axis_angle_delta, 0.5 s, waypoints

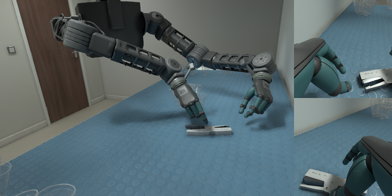R 586 138 71, 25 43 -87, 87 -49 1, 40, tips 15 9 125, 15 84 125, 6 44 74, -10 40 66. L 647 281 69, -23 -53 -82, -92 40 0, 10, tips 15 -29 124, 15 -64 125, 6 -44 74, -10 -40 66. Base. Camera 1071 -292 365, -87 38 -31, 42 90 -9

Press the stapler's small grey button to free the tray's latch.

right position: 0.2 0.5 -1.3; rotation: 0.70 0.28 -0.66 0.1; gripper: 4.0; thumb: 0.0 -0.1 0.0; index: 0.0 0.0 0.0; middle: 0.0 0.0 0.0; ring: 0.0 0.0 0.0
left position: -0.2 -0.4 -0.9; rotation: 0.90 -0.13 0.42 0.2; gripper: 1.0; thumb: 0.0 0.1 0.0; index: 0.0 0.0 0.0; middle: 0.0 0.0 0.0; ring: 0.0 0.0 0.0
base: 0.0 0.0 0.0
